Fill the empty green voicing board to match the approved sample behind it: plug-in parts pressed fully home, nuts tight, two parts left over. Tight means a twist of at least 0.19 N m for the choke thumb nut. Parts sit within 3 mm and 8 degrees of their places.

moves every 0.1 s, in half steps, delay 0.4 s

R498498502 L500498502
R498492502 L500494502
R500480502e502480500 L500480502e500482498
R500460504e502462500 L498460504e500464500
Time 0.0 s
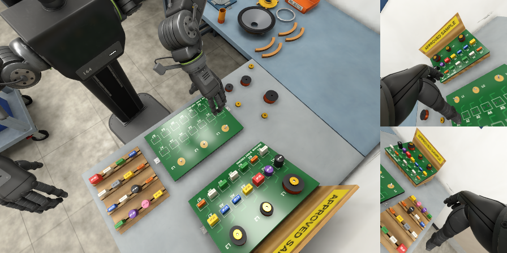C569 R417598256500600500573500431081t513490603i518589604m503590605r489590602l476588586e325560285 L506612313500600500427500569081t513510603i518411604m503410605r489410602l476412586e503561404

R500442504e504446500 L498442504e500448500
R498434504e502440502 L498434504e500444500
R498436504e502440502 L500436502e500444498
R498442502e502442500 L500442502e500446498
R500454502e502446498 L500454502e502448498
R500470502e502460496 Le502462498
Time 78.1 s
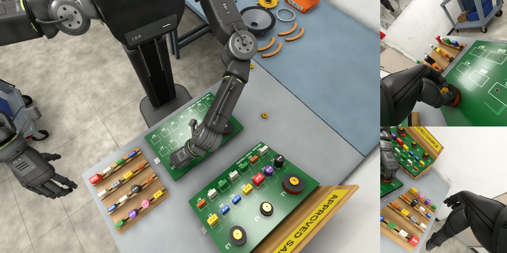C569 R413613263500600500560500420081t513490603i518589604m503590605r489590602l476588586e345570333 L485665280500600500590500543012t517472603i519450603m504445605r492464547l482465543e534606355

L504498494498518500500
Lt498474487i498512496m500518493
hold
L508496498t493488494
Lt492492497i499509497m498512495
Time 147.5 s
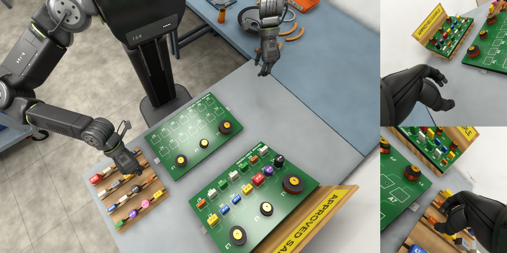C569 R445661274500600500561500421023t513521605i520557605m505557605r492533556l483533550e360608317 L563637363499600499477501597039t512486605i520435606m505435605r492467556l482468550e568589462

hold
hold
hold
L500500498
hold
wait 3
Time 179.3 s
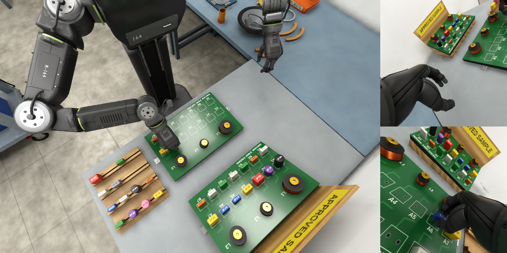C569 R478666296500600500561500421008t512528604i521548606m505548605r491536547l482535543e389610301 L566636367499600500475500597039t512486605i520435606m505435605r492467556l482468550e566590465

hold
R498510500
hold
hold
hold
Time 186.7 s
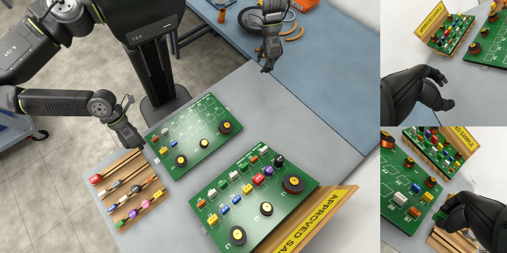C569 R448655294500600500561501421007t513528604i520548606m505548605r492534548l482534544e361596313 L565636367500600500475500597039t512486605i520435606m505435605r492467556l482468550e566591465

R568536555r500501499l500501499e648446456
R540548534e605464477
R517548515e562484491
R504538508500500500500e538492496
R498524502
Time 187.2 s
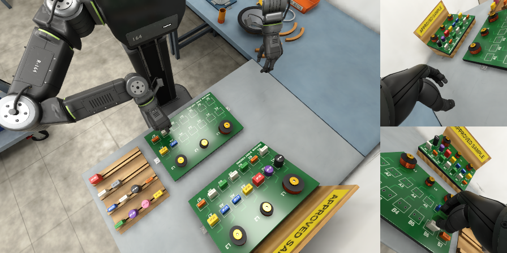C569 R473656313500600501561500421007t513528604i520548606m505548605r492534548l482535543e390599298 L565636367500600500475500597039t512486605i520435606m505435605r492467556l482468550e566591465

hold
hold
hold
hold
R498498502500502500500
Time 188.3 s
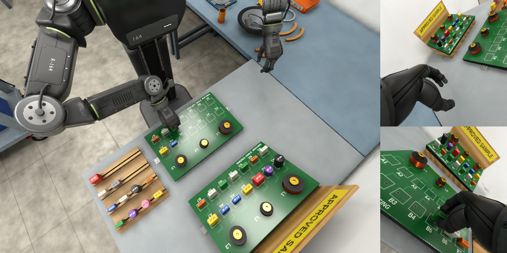C569 R478665317500600500560500420007t513528604i520548606m505548605r492535547l482535543e405595295 L566636367499600500475500597039t512486605i520435606m505435605r492467556l482468550e566591465

R496512500e504506502
R496514500e502504500
R496512500e500506500
hold
R498506500
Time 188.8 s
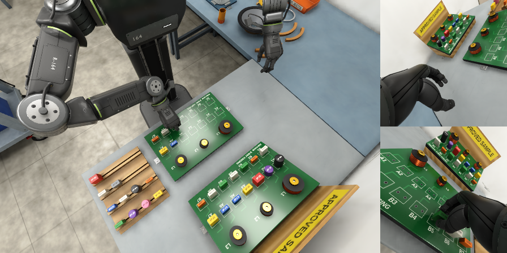C569 R478666317500600500559500420007t512528604i520548606m505548605r492535547l482535543e407593294 L566636367499600500475500597039t512486605i520435606m505435605r492467556l482468550e566591465

hold
hold
R498506500t503522491i498488495m500490495r499501500
R498510500t503524489i498487494m500489494
R498514500t504525489i497486494m499488494
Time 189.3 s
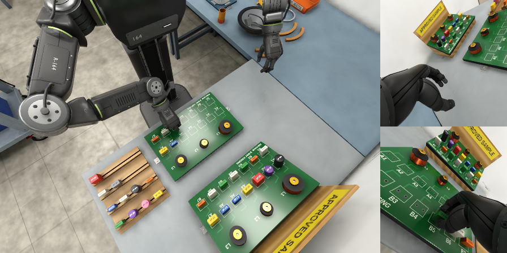C569 R478668317500600500559500420007t512528604i520548606m505548605r492535547l482535543e408594294 L566637367499600500475500597039t512486605i520435606m505435605r492467556l482468550e566591465

R496518500
R496522502
R496524500
hold
hold
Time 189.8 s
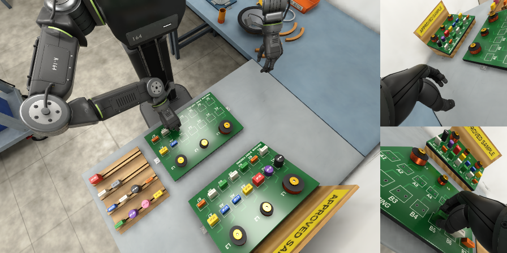C569 R478668317500600500559500419006t513529604i520547605m505548604r491536547l482535542e408594294 L566636367499600500475500597039t512486605i520435606m505435605r492467556l482468550e566591465

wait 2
R496508500
R496504500t503519493i499490496m501491496
R496500500t501507498i500496499m500497499
R496498502t500499500i500501500m499500500
R496496502t500499500i500501500m499501500
Rt500499500i499502500m500502500
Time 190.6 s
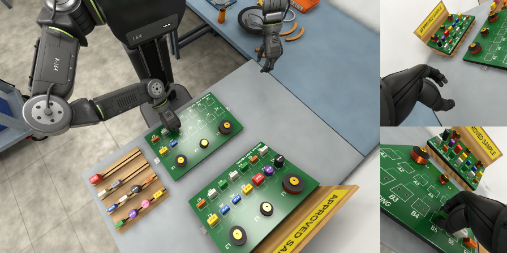C569 R478670317500600500559500420006t512529604i518547605m504547604r491536547l482535542e408595294 L566636367499600500475500597039t512486605i520435606m505435605r492467556l482468550e566591465

R496494502t500498500i499502500m500502500
R496488500t500495500i500507500m500506500r500499501l500499501
R498472500i501507500m501507500l501498502
R496456496t501499500i502504500m501503500r500498505l500499504e498458496
R485444481t501497500i501504499m501504500l500499503
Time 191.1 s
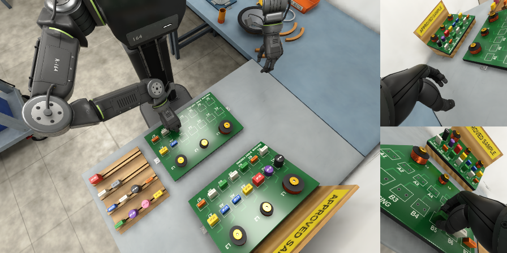C569 R478669317500600500559500420011t512526604i518549606m504550605r491536547l482535542e408595294 L566637367499600500475500597039t512486605i520435606m505435605r492467556l482468550e566591465

R468440457
R447452426i501502500l501498503
R430470401500498500500r500500502l501499503
R419486385
R413494378e364494544
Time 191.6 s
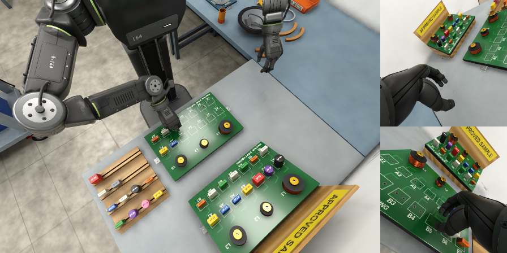C569 R478664316500600500559500419021t512523604i519556605m505556605r491534551l481534546e407590294 L566636367499600500475500597039t512486605i520435606m505435605r492467556l482468550e566590465

R413496376r500500502l500500501e374510547
R411498376e388514553
R410498374
R410498374
R410498374498498498500
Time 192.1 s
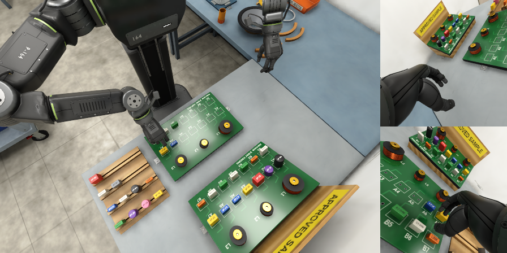C569 R465658298499600501560501420026t513520604i520558605m505558605r491534554l482533549e384582298 L565636367499600500475500597039t512486605i520435606m505435605r492467556l482468550e566590465

R412498374
R412498374
R413498376
R413496376
R415498380
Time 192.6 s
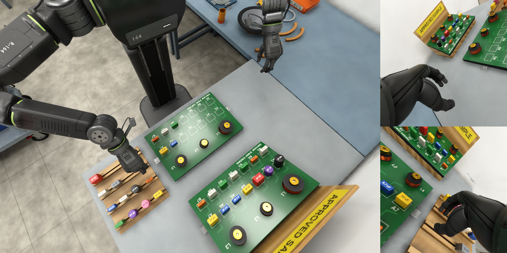C569 R448658273499600501560501420026t513520604i520558605m505558605r491534555l482532550e366583307 L565636367499600500475500597039t512486605i520435606m505435605r492467556l482468550e566590465

R423506391
R436514411
R457526440
R477530467
R489526488498498502500
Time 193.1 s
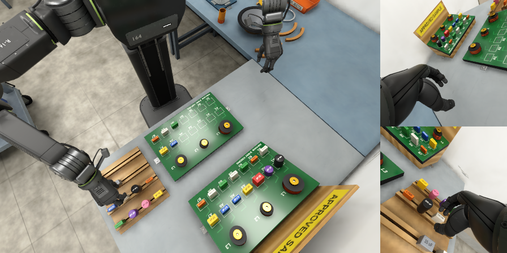C569 R431658248500600501561501421026t513520604i520558605m505558605r491534555l482532550e364582309 L565636367499600500475500597039t512486605i520435606m505435605r492467556l482468550e566590465

hold
hold
hold
R500500502
hold
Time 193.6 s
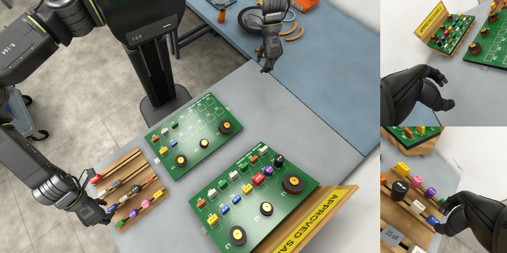C569 R422662236500600501561500421026t513520604i520558605m505558605r491534555l482532550e367585307 L565636367500600500475500597039t512486605i520435606m505435605r492467556l482468550e566590465

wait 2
R500510502
R500522504
R500532504
R502534502t500502500i500497500m501498500
R502528502t500504500i500495500m501496500e508518498
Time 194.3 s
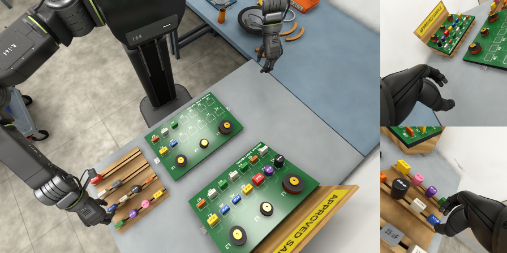C569 R422663236499600500562500421026t513520604i520558605m505558605r491534555l482532550e368585306 L565636367499600500475500597039t512486605i520435606m505435605r492467556l482468550e566590465

R500522502i500494500e504518498 Le500504500
Rt500504500i500494500m500496500
Rt500503500i500494500m500496500
Rt500503501i500494500m500496501
Rt500503500i500494499m500496500
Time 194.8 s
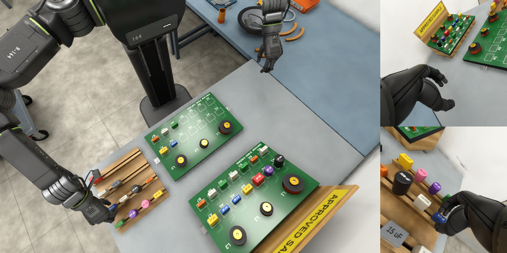C569 R423669236499600500562501421021t513522604i520555605m506556605r491534555l482532550e370587305 L565636367499600500475500597039t512486605i520435606m505435605r492467556l482468550e566590465

Rt500504500i499499499m500495500
Rt500500499m500494500
Rm500497500
R498496502t500508498i499494499m499498498
R498486502t501515496i499492498m499495497r500500498l501501498
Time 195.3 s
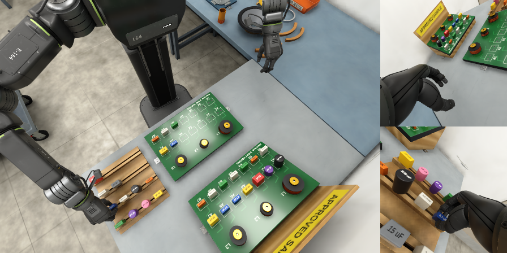C569 R423670236499600500562500421012t513526605i521549606m506551606r491534555l482532550e370589305 L565636367499600500475500597039t512486605i520435606m505435605r492467556l482468550e565591465

R498470502t502520494i499490497m499492496
R500444504i498490496m499492496r500500497
R506424510i498489496m499491495l501500498
R527414531r500500498
R550418556r500500498l500500498
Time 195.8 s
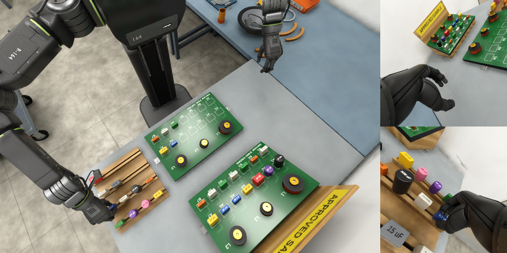C569 R423670236499600500562500421009t513527604i520549606m505549605r491534555l482533550e369589306 L565636367499600500475500597039t512486605i520435606m505435605r492467556l482468550e565591465

R576440581
R592466598500502500500m500492496r500500498l500500498
R603484610
R605494614r500501498l500501498
R605498616e535498476
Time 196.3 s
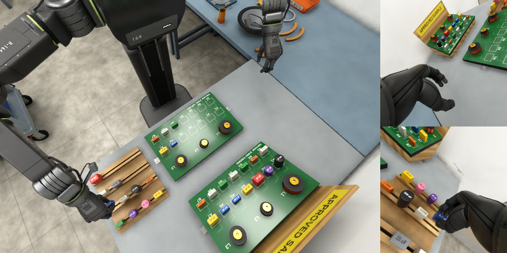C569 R427656241499600500562500421008t512527604i521548606m504548605r491534551l482533546e365584308 L565636367499600500475500597039t512486605i520435606m505435605r492467556l482468550e566591465

R605498616e545496470
R605498616r500501498l500501499
R605498616
R607498614
R605500614
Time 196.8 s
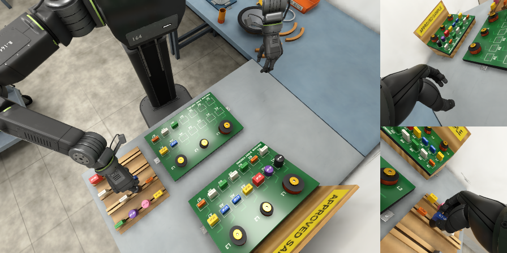C569 R445653260499600500561500421008t512527604i521548606m505548605r491534549l482534544e366583307 L565636367499600500475500597039t512486605i520435606m505435605r492467556l482468550e566591465

R605500614
R603502614e623514465
R599514608e625518471
R586528598502500498500
R561548571
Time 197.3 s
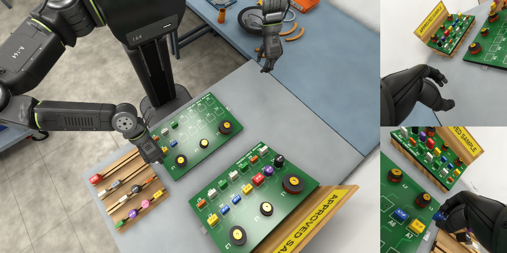C569 R469653284499600500561500421008t512527604i521548606m505548605r492535547l481535543e381584300 L565636367500600500475500597039t512486605i520435606m505435605r492467556l482468550e566591465

R536560542
R515558521
R502546508
R498526504
R498512502
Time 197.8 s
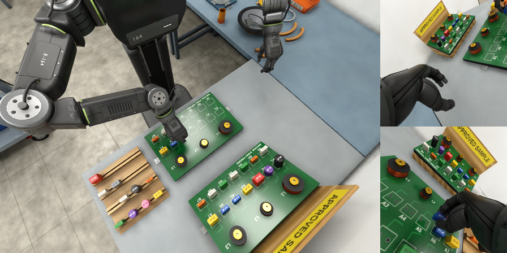C569 R485657301500600500561500421008t512527604i521548606m505548605r492535547l481535543e403589294 L566637367499600500475500597039t512486605i520435606m505435605r492467556l482468550e566591465

hold
hold
hold
hold
R498502498502502500500
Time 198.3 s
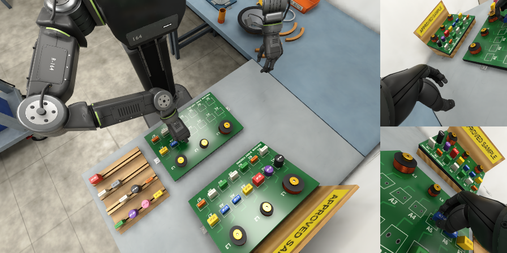C569 R488665304500600501561501421008t512527604i521548606m505548605r492535547l481535543e407594294 L566636367499600500475500597039t512486605i520435606m505435605r492467556l482468550e566591465

R500504498504502498500
R500506498
R498508500
R498510500
R498512500
R498514500
R498514500
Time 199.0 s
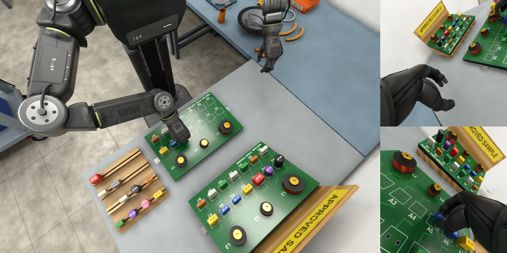C569 R488666304501600502560501420008t512527604i521548606m505548605r492535547l481535543e407595294 L566636367499600500475500597039t512486605i520435606m505435605r492467556l482468550e566591465

Rt501518494r500501500
R498510500
hold
hold
hold
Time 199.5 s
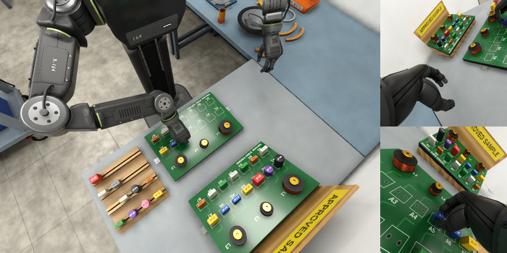C569 R488668304501600502560501420008t513527604i521548606m505548605r492535547l481535543e407596295 L565636367499600500475500597039t512486605i520435606m505435605r492467556l482468550e566591465

R496508500t502524489i497487494m500490495
R496510500t502526489i497486494
R496514500
R498518500t502526489i496486494
R498522500
R498524500
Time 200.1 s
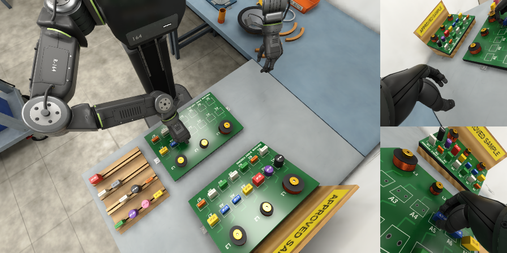C569 R488669304501600502560501420007t512527604i521547605m505548604r492536547l481535543e408597295 L566636367499600500475500597039t512486605i520435606m505435605r492467556l482468550e566591465

R496522500
hold
hold
Rt504526488i497487494m498489495
hold
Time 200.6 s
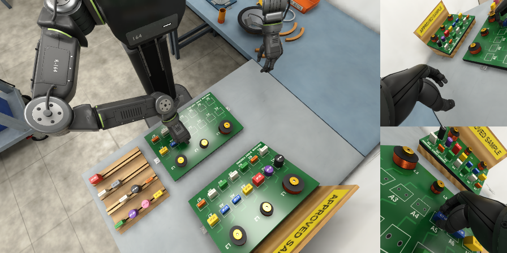C569 R488670304501600502560501420007t512527604i520547605m506547604r492536547l481535543e408598295 L566636367499600500475500597039t512486605i520435606m505435605r492467556l482468550e566591465

hold
R496508500
R496504500t503520492i499490496m501492496
R496500500t501507498i500497499m501497499
R496498500t500499500i500501500m500501500
R496496502t500499500
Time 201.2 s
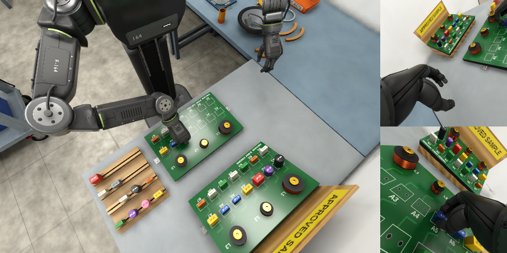C569 R488670304501600502560501420007t511527604i519547605m504547604r492536547l481535543e408598295 L566636367499600500475500597039t512486605i520435606m505435605r492467556l482468550e566591465

R496496502t500499500i499502500m499502500
R496494502t500498500i500502500m499502500
R496488500t500495500i500507500m500506500r500499501l500500501
R498474500i500508500m501507500r500499504l500500502
R496458498t501499500i500505500m501504501r500499503l501498504
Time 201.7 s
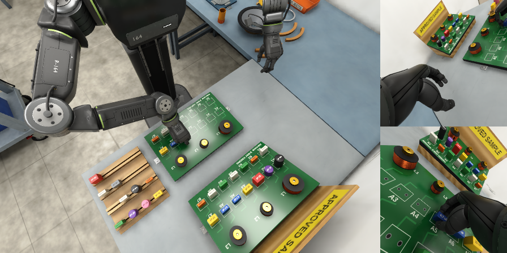C569 R488670304501600502560501420011t512525604i519549605m504549604r492536547l481535543e408598295 L566637367499600500475500597039t512486605i520435606m505435605r492467556l482468550e566591465

R485442487t501499500i501504500m501504501r500499505l500499503
R471436471r500499504l501498504
R446446444r500499504l500499503
R425464421498498502500r500500502l501499502
R410482406r500500502l500500502e397466518
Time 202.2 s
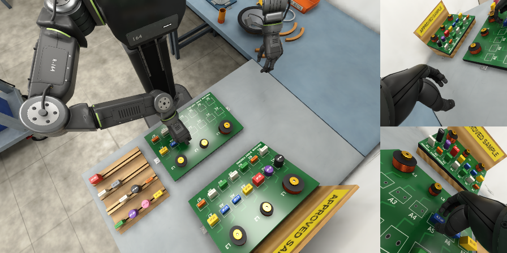C569 R488666303501600502560501420022t512521604i519556605m504556605r492535550l482534546e407596295 L566636367499600500475500597039t512486605i520435606m505435605r492467556l482468550e566591465

R404492398e399470524
R403496396
R403498396
R403498396
R401498396
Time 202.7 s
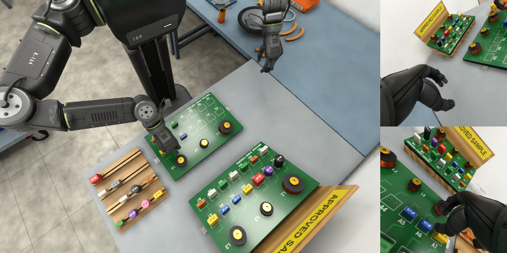C569 R476658291500600502561501421025t512520604i520558605m505558605r492534555l482533550e393588296 L565636367499600500475500597039t512486605i520435606m505435605r492467556l482468550e565591465

R401498394
R401498394498500500500
R401498396e461492522
R406498398e473490517 Le502494498
R414500410496502500500e484492511
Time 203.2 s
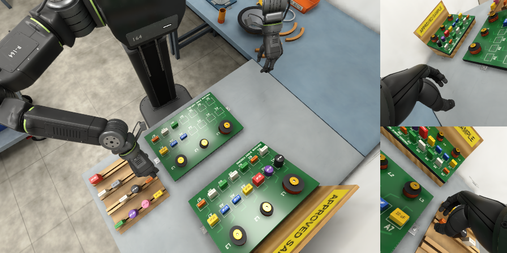C569 R459658272500600502561502421025t512520604i520558605m505558605r492534556l482533550e375585302 L565636367499600500475500597039t512486605i520435606m505435605r492467556l482468550e566591465

R427506423
R448512444
R466518465498500500500
R483516483
hold
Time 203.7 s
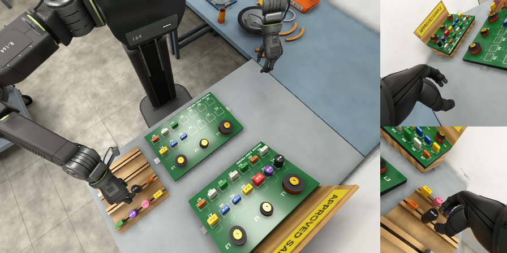C569 R439658250500600501561501421025t512520604i520558605m505558605r492534556l482533550e368583306 L565636367499600500475500597039t512486605i520435606m505435605r492467556l482468550e566591465

R496502500498500500500
R498500502
hold
hold
R500514502
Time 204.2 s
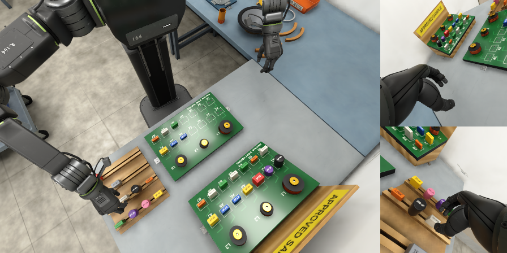C569 R433661244500600500561500421025t512520604i520558605m505558605r492534556l482533550e368584306 L565636367499600500475500597039t512486605i520435606m505435605r492467556l482468550e566591465

R500528502
R500540502
R502544502t500502500i500497500m500497500
R500538502t500504500i500495500m500495500
R500526502
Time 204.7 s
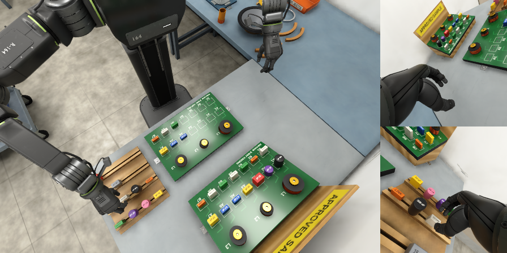C569 R433662244500600500561500421025t512520604i520558605m505558605r492534556l482533550e368584306 L565636367499600500475500597039t512486605i520435606m505435605r492467556l482468550e566591465

R500514502t500504500i500495500m500495500
R500506502t500503500i500495500m500495500
Rt500503500i500495500m500495500
Rt500503500i500495500m500495500
Rt500504500i500495500m500495500
